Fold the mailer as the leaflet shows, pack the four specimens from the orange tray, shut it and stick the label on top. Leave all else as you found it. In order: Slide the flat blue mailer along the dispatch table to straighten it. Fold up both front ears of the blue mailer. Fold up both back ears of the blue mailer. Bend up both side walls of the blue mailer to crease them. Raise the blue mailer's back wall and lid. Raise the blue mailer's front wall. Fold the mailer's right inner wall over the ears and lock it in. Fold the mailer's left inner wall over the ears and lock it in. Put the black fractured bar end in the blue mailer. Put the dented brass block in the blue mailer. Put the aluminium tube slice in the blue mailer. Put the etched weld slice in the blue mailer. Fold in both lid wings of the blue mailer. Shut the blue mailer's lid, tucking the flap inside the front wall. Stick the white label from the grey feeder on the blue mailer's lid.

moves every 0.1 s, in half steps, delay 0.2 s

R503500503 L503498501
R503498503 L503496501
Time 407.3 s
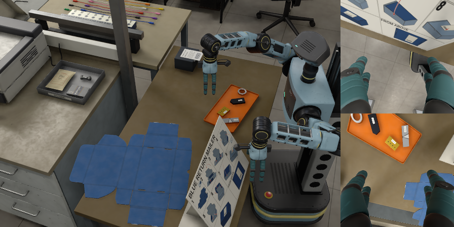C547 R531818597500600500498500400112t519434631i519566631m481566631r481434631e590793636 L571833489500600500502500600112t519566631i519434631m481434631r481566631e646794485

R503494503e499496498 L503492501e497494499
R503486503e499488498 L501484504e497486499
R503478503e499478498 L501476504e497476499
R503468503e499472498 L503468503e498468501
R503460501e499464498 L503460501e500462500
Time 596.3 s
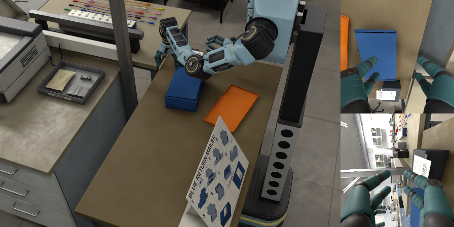C547 R536836692406509534508600497025t519480631i519521631m481520631r481479631e597765709 L483818632495600501403495524075t519546631i519455631m481455631r481546631e519767562

hold
hold
R500498496
hold
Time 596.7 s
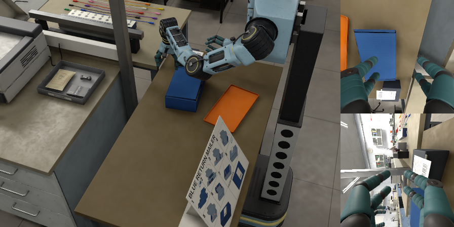C547 R536836692406509534508600497025t519480631i519521631m481520631r481479631e597765709 L483818632495600501403494524075t519546631i519455631m481455631r481546631e519767562

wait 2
L501500497
R501508497e499510498 L503508497e501510504
R501522497e499526498 L503524497e501526504
R501542497e499544498 L503542497e501542504
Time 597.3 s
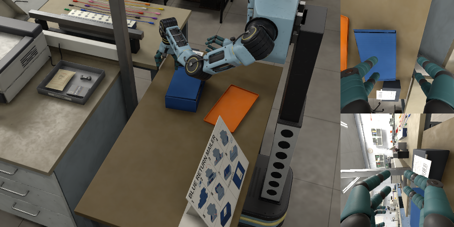C547 R536836692406509534508600497025t519480631i519521631m481520631r481479631e597765709 L483818632495600501403494524075t519546631i519455631m481455631r481546631e519767562

R501556497e498556494 L501558497e501552504
R501562497e497560493 L501562497e501554504
R501556497e499556496 L501556497e501552502
R501554497e499554498 L503554497e501552502
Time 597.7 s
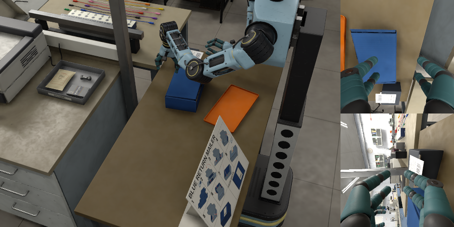C547 R536843692406509534508600497025t519480631i519521631m481520631r481479631e597773708 L483826632495600501403494524075t519546631i519455631m481455631r481546631e519775562

R501550497e500552500 L503550497e499550503
R501548497e498552501 L501548497e499550503
R502538499e500544506 L501538497e496548501
R502524499e501530508 L501524497e496536501
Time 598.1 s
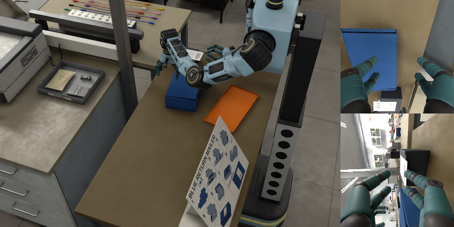C547 R536854691406509534508600497025t519480631i519521631m481520631r481479631e597782708 L483836632495600501403494524075t519546631i519455631m481455631r481546631e519784562

hold
hold
hold
hold
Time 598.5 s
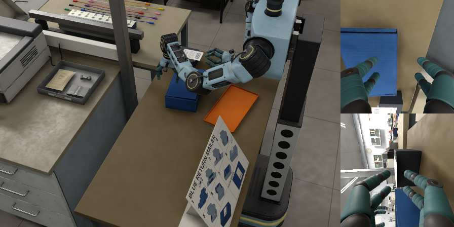C547 R536857692406509534508600497025t519480631i519521631m481520631r481479631e597786709 L483839632495600501403494524075t519546631i519455631m481455631r481546631e519788562

R484500502
R467500509500502500500
R458500512
R461500511
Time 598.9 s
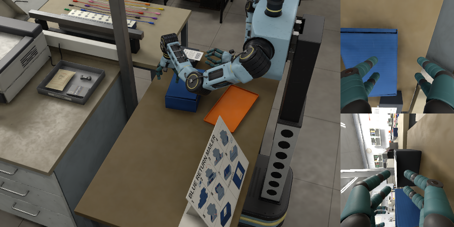C547 R534857692406508534508600497025t519480631i519521631m481520631r481479631e597786709 L483839632495600501403494524075t519546631i519455631m481455631r481546631e519788562

R469500508
R477498507
R484498504
hold
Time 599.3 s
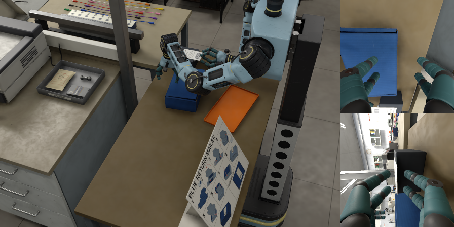C547 R528857694407509535508600497025t519480631i519521631m481520631r481479631e595786708 L483839632495600501403494524075t519546631i519455631m481455631r481546631e519788562

hold
hold
hold
Rt500505500i500495500m500496500r500504500
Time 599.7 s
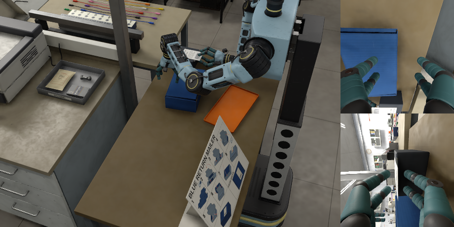C547 R527857695407509535508600497025t519480631i519521631m481520631r481479631e594786708 L483839632495600501403494524075t519546631i519455631m481455631r481546631e519788562

hold
Rt500505500r500504500
Rt500505500i500495500m500496500r500504500
Rt500505500i500495500m500496500r500504500
Rt500505500m500496500r500504500
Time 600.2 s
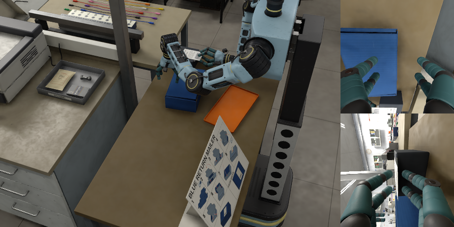C547 R527857695407509535508600497014t519485631i519516631m481516631r481483631e594786708 L483839632495600501403494524075t519546631i519455631m481455631r481546631e519788562

Rt500505500i500495500m500496500r500504500
Rt500505500i500495500m500496500r500504500
Rt500505500m500496500r500504500
Rt500505500i500495500m500496500r500504500
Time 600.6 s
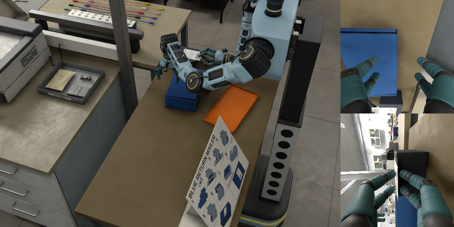C547 R527857695407509535508600497003t519491631i519510631m481512631r481488631e594786708 L483839632495600501403494524075t519546631i519455631m481455631r481546631e519788562

Rt500500499i500495500m500496500r500504500
Rt500500499m500496500r500504500
Rm500496500r500499500
Rt500505498i500495497m500496498r500504498
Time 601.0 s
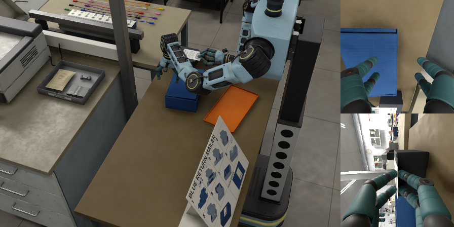C547 R527857695407509535508600497000t519492631i519507631m481507631r481492631e594786708 L483839632495600501403494524075t519546631i519455631m481455631r481546631e519788562

Rt500513494i500484491m500485492r500516492
Rt500520489i500474483m500476485r500527484
Rt500521488i500471481m500474483r500528482
hold
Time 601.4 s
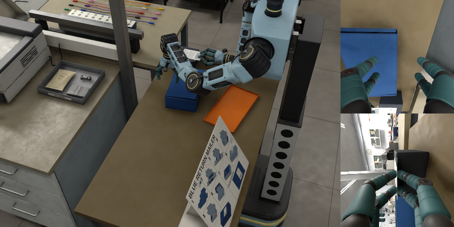C547 R527857695407509535508600497000t519494630i519505630m481505630r481494630e594786708 L483839632495600501403494524075t519546631i519455631m481455631r481546631e519788562

R507496497
R517492493m500474483
R522486491
R528480489
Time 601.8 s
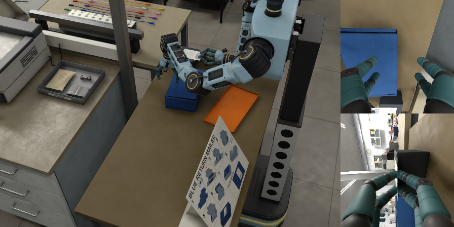C547 R527857695407509535508600497000t519495630i519505630m481505630r481495630e595785709 L483839632495600501403494524075t519546631i519455631m481455631r481546631e519788562

R520470490
R514460492
R509446494
R507432495
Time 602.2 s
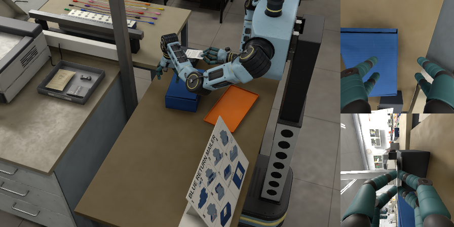C547 R531853693407509535508600497000t519495630i519505630m481505630r481495630e597783711 L484839632494600501403494524075t519546631i519455631m481455631r481546631e519788562

R505436496e516460524
R505456496
hold
hold
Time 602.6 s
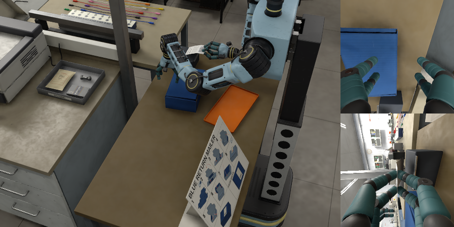C547 R532843693407509535509600496000t519495630i519505630m481505630r481495630e600776715 L483839632495600501403494524075t519546631i519455631m481455631r481546631e519788562

hold
hold
R486478454500496494500 L500496522
R470458408497494486500 L500494545
